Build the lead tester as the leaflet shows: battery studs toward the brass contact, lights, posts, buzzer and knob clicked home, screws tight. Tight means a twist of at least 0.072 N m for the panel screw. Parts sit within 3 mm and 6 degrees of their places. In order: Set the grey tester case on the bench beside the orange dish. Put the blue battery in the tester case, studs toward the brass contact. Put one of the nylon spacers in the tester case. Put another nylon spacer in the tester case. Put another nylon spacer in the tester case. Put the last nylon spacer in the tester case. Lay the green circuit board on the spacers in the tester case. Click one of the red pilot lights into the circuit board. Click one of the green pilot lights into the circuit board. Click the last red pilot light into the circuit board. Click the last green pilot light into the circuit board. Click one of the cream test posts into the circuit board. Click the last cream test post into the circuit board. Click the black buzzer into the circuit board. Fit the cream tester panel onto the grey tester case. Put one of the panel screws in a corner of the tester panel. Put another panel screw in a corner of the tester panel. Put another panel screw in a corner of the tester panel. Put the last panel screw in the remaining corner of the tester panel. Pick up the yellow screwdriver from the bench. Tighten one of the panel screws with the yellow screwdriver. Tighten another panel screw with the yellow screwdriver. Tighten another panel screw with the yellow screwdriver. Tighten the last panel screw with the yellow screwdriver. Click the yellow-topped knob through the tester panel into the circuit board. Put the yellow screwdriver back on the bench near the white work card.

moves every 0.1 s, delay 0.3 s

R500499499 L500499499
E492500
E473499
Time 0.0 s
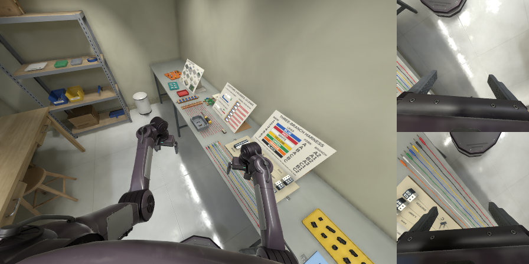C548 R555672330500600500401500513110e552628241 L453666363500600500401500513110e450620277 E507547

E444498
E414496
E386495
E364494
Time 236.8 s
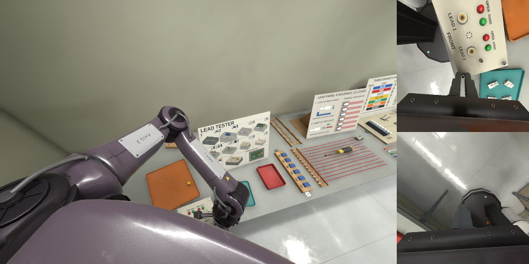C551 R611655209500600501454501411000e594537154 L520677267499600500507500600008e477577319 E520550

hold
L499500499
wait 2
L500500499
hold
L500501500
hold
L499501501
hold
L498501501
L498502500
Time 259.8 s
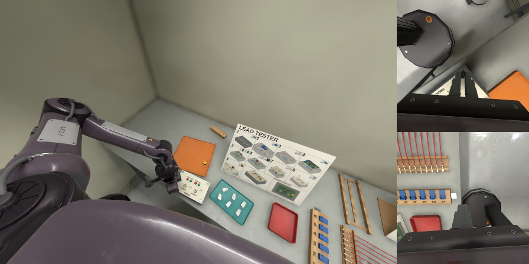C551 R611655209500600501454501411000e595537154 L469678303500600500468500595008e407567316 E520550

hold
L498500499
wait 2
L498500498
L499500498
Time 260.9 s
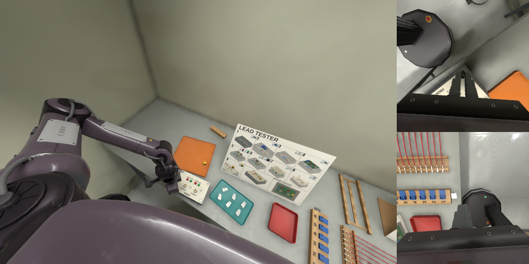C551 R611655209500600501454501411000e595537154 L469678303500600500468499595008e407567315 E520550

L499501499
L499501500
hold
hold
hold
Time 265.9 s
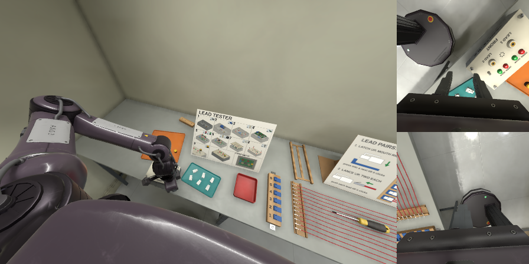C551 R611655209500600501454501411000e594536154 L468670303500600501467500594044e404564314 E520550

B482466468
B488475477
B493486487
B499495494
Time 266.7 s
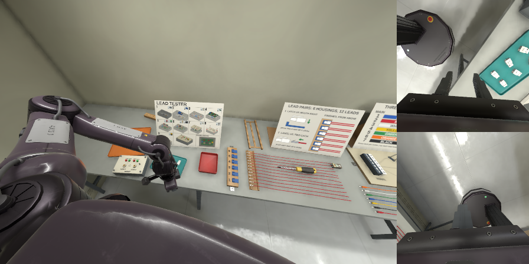C551 R610655210500600501454501411000e594537156 L468670304500600501467499594044e403564315 E520550

B541470460
B546466455
B550464453
B551464451
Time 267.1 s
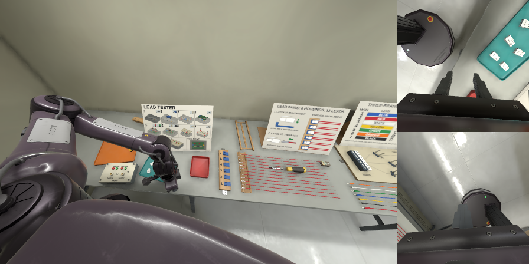C551 R612655209500600501454501411000e597537155 L470670303501600501467500594044e406564315 E520550

B551464451
B549465453
B545468457
B539472462
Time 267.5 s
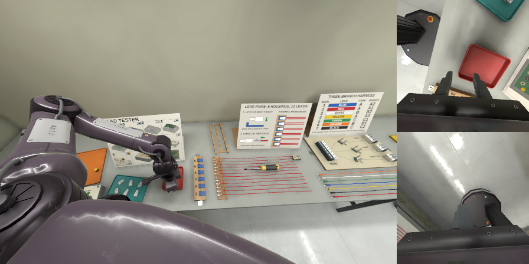C551 R612655209500600501454501411000e595537154 L469670303501600501467500594044e405564314 E520550

B532477469
B524483477
B515490486
L497500499500500500500
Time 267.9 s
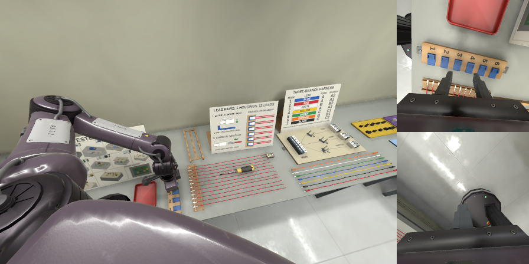C551 R611655208500600501454500411000e594536153 L468670302500600500467500594044e403563313 E520550

hold
hold
hold
hold
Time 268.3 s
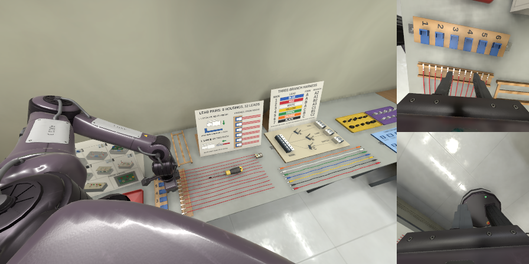C551 R610655208500600501454501411000e593536153 L468670302500600500467500594044e403563313 E520550

hold
hold
hold
hold
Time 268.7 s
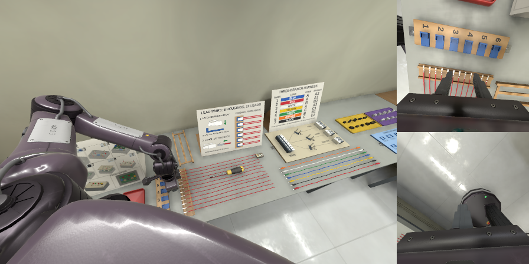C551 R612655209500600501454501411000e596537155 L469670303500600500467500594044e405564315 E520550

hold
L504500501
L510500503
L518500506500501500500
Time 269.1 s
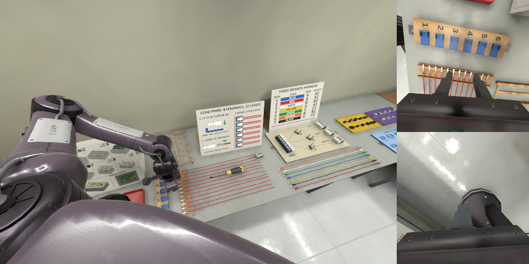C551 R611655209500600501454501411000e595537154 L469670303500600501467500594044e405564314 E520550

L527500509
L536500511500501500500
L543501513500501500500
L547501514500502500500e548503517
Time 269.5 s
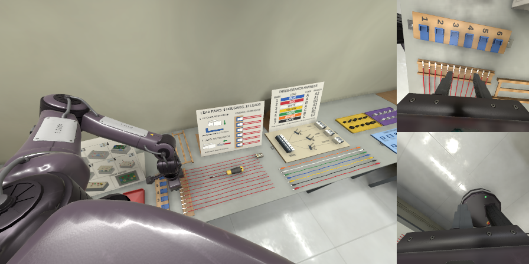C551 R611655209500600501454501411000e595537154 L474670305500600500468500595044e410565317 E520550

L548500514
L548500515500501500500
L547501514500502500500
L547500515
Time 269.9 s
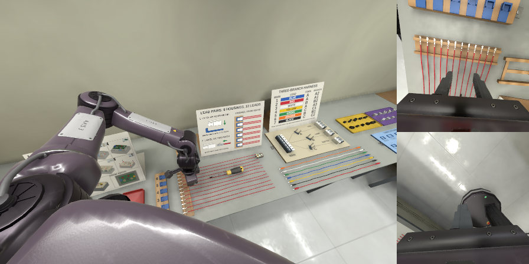C551 R611655209500600501454501411000e595537154 L492671310500600500470500595044e428567325 E520550

L548500515500501499500
L547500515500502499500
L547500515e547499493
L544501514501501500500
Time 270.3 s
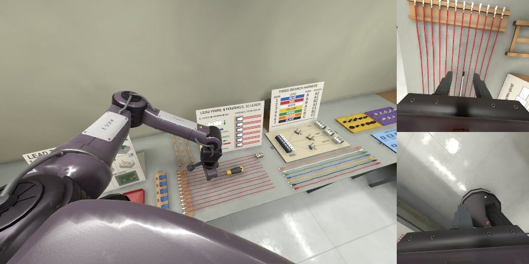C551 R611655209500600501454501411000e595536154 L514671317499600500472500596044e449569327 E520550

L539503512501502500500
L527510508
L515517505
L505516502
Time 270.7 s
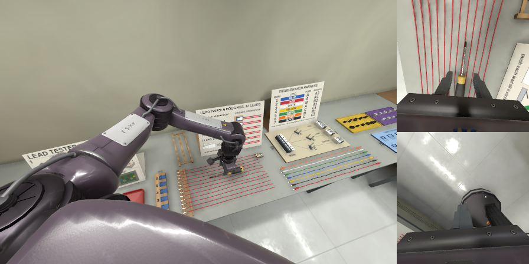C551 R611655209500600501454501411000e594536154 L535672324499600500474500597044e469570324 E520550

L500511501
L499505500
L499501499
hold
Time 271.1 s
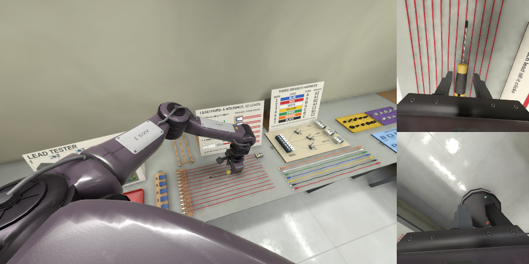C551 R611655209500600501454501411000e594536154 L543678327499600500475500597044e478574319 E520550

hold
hold
hold
L498499500
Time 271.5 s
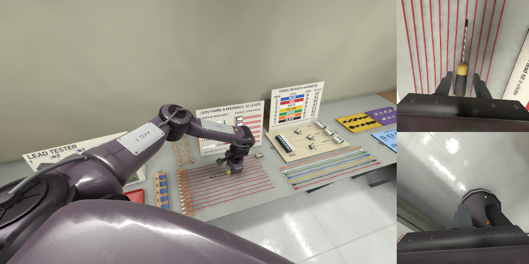C551 R611655209500600501454501411000e594536154 L544679327500600500475500597044e479575318 E520550

L498498500
hold
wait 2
L498502499
L498506498
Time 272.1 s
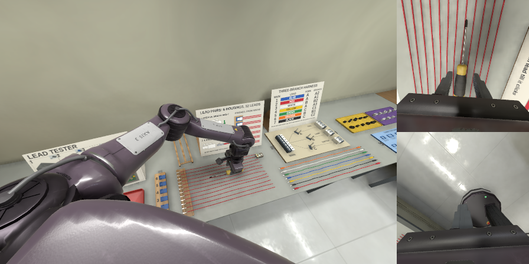C551 R611655209500600501454501411000e594536154 L543679327500600500475500597044e479575319 E520550

L498511497500500499500
L497515497
L497517498
L499516499
L499512499
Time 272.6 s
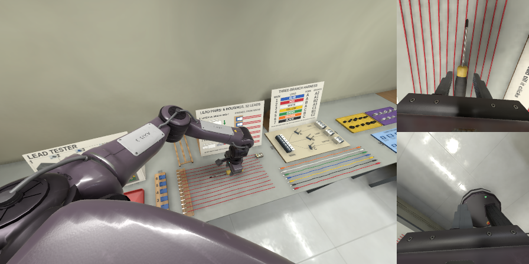C551 R611655209500600501454501411000e594536154 L543682326500600500475500597044e479576318 E520550

L499507499
hold
hold
L498499500500500500460
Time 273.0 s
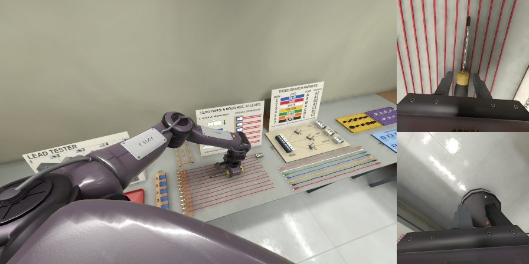C551 R611655209500600501454501411000e594536154 L543689326500600500475500597044e480580316 E520550

L498499500500500500460
L499499499500500500460
hold
L499499499500500500460
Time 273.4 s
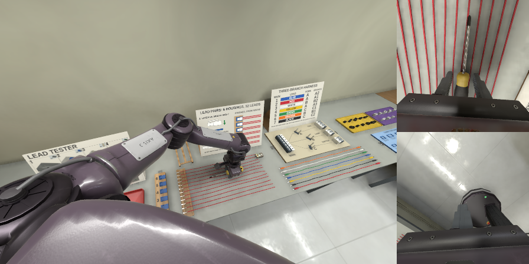C551 R611655209500600501454501411000e594536154 L543690326500600500475500597044e480581315 E520550

L499499500500500500473
hold
hold
hold
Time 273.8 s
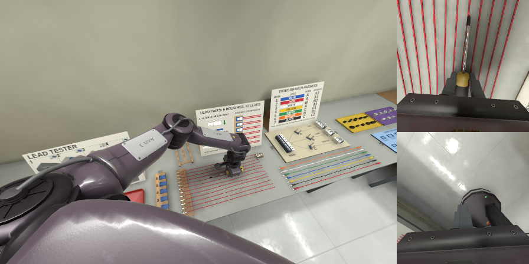C551 R611655209500600501454501411000e594536154 L543690326500600500475500597027e480581315 E520550

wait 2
L498496499
L498491499
L499484499
L499478499
L498471500e495483508
L499466500e495478509
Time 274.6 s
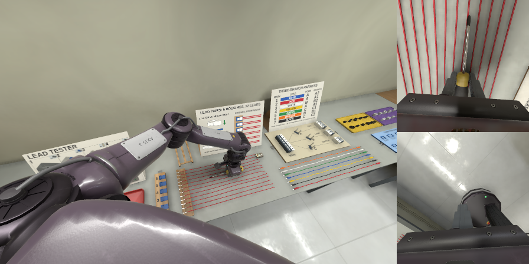C551 R611655209500600501454501411000e594536154 L543688326500600500475500597027e480580316 E520550

L499469499
L498475499
L499482499
L499489499
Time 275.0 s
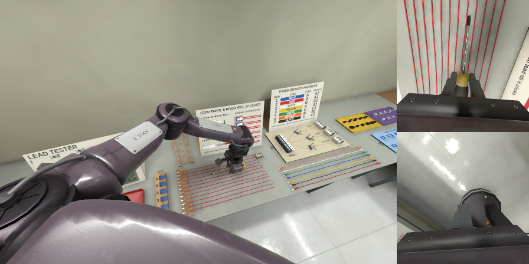C551 R611655209500600501454501411000e594536154 L543676326500600500475500597027e477573320 E520550

hold
hold
hold
hold
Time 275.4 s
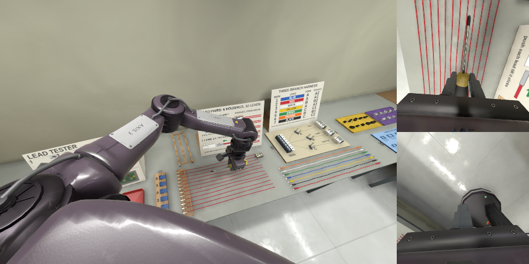C551 R611655209500600501454501411000e594536154 L543668326500600500475500597027e475568322 E520550

hold
B496503503
B488508509
L497498499 B478513515
B470518520
B463523525
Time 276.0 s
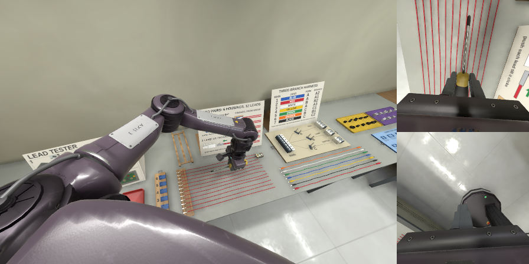C551 R611655209500600501454501411000e593536154 L542668326500600500475500597027e475569321 E520550

B457527529
L499499500500500499500 B451530533
B448531536
B445533538
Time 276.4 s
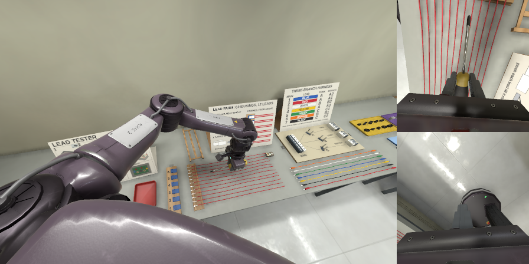C551 R610655208500600501454501411000e592536153 L542668325500600500475500597027e474568322 E520550

B444534538
B444533538
B445532537
B448531535
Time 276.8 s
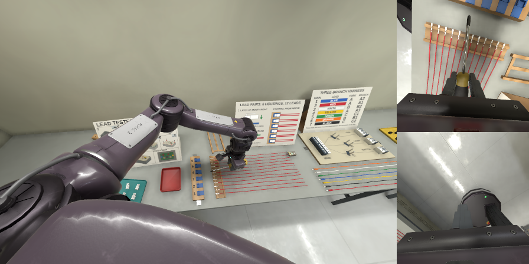C551 R611655208500600501454501411000e594536153 L543668326501600500475500597027e474568322 E520550

B453529532
B459525529
L500500500 B466521524
B473517519
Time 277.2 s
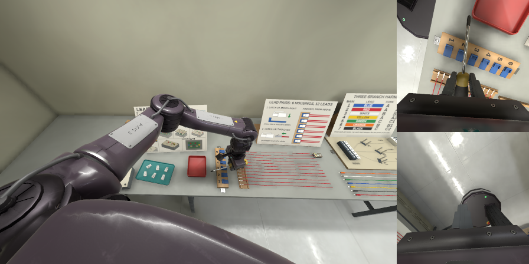C551 R611655209500600501454501411000e595536154 L543668326501600500475500597027e476569322 E520550

B481512513
B490506507
B498504503
B502509506
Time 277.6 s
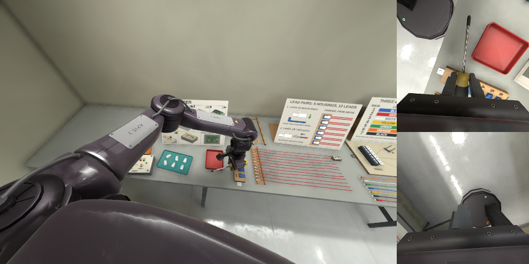C551 R612655209500600501454501411000e596537155 L544668326501600500475500597027e476569322 E520550

B504519512
B506531519
B508541526
B509550531
